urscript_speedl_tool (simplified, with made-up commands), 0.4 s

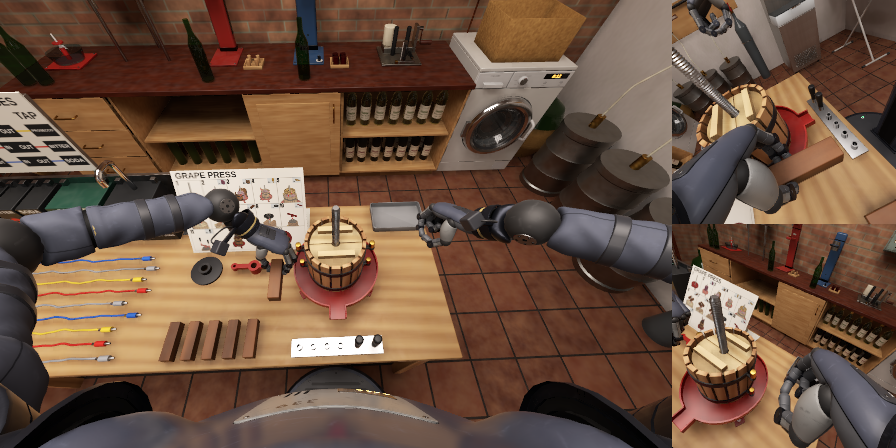R 198 508 315, -38 92 -10, -26 0 97, 0, tips 17 40 106, 19 51 107, 6 44 68, -10 41 61, -21 40 55. L -158 625 294, -7 97 -23, -100 -8 -3, 25, tips 15 -27 124, 24 -67 125, 6 -68 125, -10 -42 57, -22 -42 51. Base. Head 0 55. Camera 832, 0 82 57, 100 0 0

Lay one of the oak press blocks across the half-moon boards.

right: speedl(in_tool([0.000, 0.000, 0.000, 0.00, 0.00, 0.00]), a=5)
right: rq_move(254)
right: set_thumb([0.000, 0.000, 0.000])
right: set_index([0.000, 0.000, 0.000])
right: set_middle([0.000, 0.000, 0.000])
right: set_ring([0.000, 0.000, 0.000])
right: set_little([0.000, 0.000, 0.000])
left: speedl(in_tool([-0.101, -0.098, -0.174, 0.03, 0.03, 0.01]), a=5)
left: rq_move(227)
left: set_thumb([0.000, 0.000, 0.000])
left: set_index([0.000, 0.000, 0.000])
left: set_middle([0.000, 0.000, 0.000])
left: set_ring([-0.002, -0.002, -0.002])
left: set_little([0.000, 0.000, 0.000])
set_base([0.000, 0.000, 0.000])
set_head([0.00, 0.00])
